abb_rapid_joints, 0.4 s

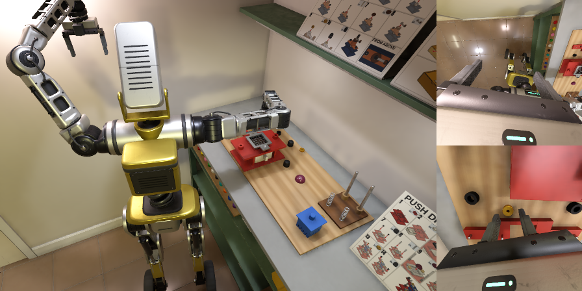R joints 62 79 -76 72 89 -76 143, 396 -562 58, 0 0 -100, -50 86 0, 40. L joints 168 25 -135 71 151 -115 31, 343 212 567, 0 0 -100, 0 -100 0, 110. Torso joints 476. Base. Camera -737 -117 987, 74 -12 -66, -16 -99 0
T_ROB_R: MoveAbsJ [62.0,78.5,-75.6,72.3,89.0,-75.9,142.9], vmax, fine, tool0;
T_ROB_R: g_MoveTo 40.0;
T_ROB_L: MoveAbsJ [167.8,24.8,-134.8,70.6,151.0,-115.4,31.3], vmax, fine, tool0;
T_ROB_L: g_MoveTo 110.0;
Set_torso [475.7];
Set_base [0.0,0.0,0.0];

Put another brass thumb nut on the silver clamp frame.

T_ROB_R: MoveAbsJ [60.4,77.5,-76.0,70.6,89.3,-73.8,142.1], vmax, fine, tool0;
